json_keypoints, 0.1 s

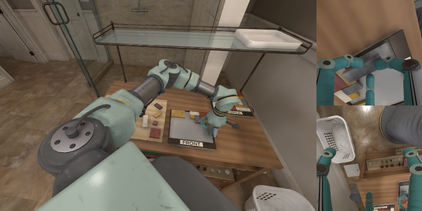R 367 -265 235, 0 0 -100, 0 100 0, 142, tips 0 -82 147, 71 41 147, -71 41 147. L 540 130 43, -3 -2 -100, -77 -63 3, 28, tips 0 20 131, 21 -9 133, -21 -10 132. Base. Head 47 46. Camera 81 58 622, 47 51 -72, 73 -68 0
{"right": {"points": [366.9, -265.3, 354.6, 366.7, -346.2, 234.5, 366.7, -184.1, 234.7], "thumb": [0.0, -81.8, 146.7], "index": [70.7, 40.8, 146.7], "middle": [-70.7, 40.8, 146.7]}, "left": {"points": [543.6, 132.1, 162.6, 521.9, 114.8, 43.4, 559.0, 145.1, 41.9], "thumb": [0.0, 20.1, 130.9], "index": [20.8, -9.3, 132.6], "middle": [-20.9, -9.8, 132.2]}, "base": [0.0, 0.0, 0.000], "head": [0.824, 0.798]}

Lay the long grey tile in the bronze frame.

{"right": {"points": [367.0, -265.2, 354.6, 366.7, -346.1, 234.5, 366.8, -184.0, 234.7]}, "left": {"points": [543.7, 130.8, 152.5, 526.0, 117.5, 33.4, 551.6, 138.4, 31.8], "thumb": [0.0, 20.6, 130.6], "index": [14.8, -8.2, 129.7], "middle": [-15.0, -8.5, 129.3]}}
